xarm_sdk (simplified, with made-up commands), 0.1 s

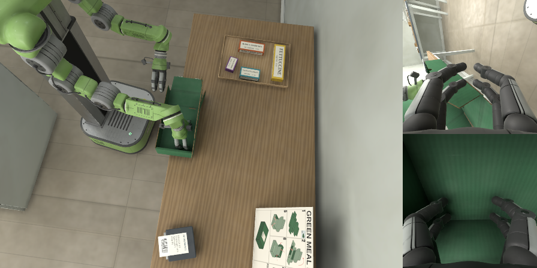R 593 -217 820, 17 4 -99, -17 98 1, 80, tips 18 -48 146, 18 48 146, -18 48 147, -18 -48 147. L 387 -18 831, 14 -78 -61, -10 60 -79, 12, tips 18 14 146, 18 -14 147, -18 -14 147, -18 14 147. Base. Camera 780 -620 2089, -9 33 -94, 95 30 1
right.set_servo_cartesian([593.1, -216.5, 820.1, 179.7, 9.9, -170.1])
right.set_gripper_position(540)
right.move_thumb(18.3, -47.7, 146.3)
right.move_index(18.4, 48.4, 145.8)
right.move_middle(-18.4, 47.8, 146.5)
right.move_ring(-18.4, -47.6, 146.7)
left.set_servo_cartesian([387.0, -18.5, 830.7, -127.8, 0.2, -170.3])
left.set_gripper_position(82)
left.move_thumb(18.2, 14.3, 146.4)
left.move_index(18.4, -13.9, 146.7)
left.move_middle(-18.4, -13.9, 146.5)
left.move_ring(-18.4, 14.0, 146.7)
base.move(0.0, 0.0, 0.0)

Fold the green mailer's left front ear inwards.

right.set_servo_cartesian([591.5, -216.0, 802.2, 179.9, 9.9, -170.1])
right.set_gripper_position(543)
right.move_thumb(17.7, -48.6, 146.9)
right.move_index(18.4, 47.8, 148.0)
right.move_middle(-18.4, 47.9, 146.4)
right.move_ring(-18.4, -47.6, 146.5)
left.set_servo_cartesian([391.2, -20.7, 829.8, -127.9, 0.0, -170.3])
left.set_gripper_position(84)
left.move_thumb(18.2, 15.0, 146.5)
left.move_index(18.4, -13.3, 146.3)
left.move_middle(-18.4, -14.2, 146.7)
left.move_ring(-18.4, 14.0, 146.8)
base.move(0.1, 0.0, 0.0)
